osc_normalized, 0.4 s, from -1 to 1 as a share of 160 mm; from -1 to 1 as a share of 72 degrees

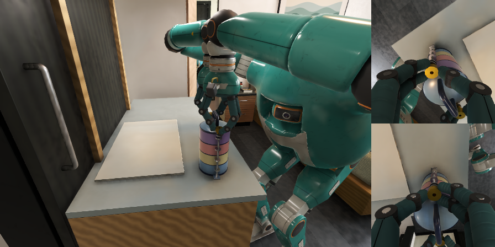R 393 -62 865, 1 0 -100, -91 41 -1, 11, tips 0 -15 145, 12 15 146, -12 12 146. L 434 41 867, 0 1 -100, 59 -81 0, 12, tips 0 15 145, 12 -12 146, -12 -15 146. Base. Camera 694 406 1077, -37 -83 -41, -91 42 -2

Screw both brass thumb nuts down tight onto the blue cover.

[0.003, -0.002, 0.011, 0.002, 0.001, -0.247, 0.80, 0.000, -0.083, 0.030, 0.000, 0.059, 0.020, 0.000, 0.048, 0.017, -0.006, -0.003, 0.013, 0.000, 0.001, -0.247, 0.78, 0.000, 0.072, 0.023, 0.000, -0.042, 0.008, 0.000, -0.066, 0.017, 0.000, 0.000, 0.000]
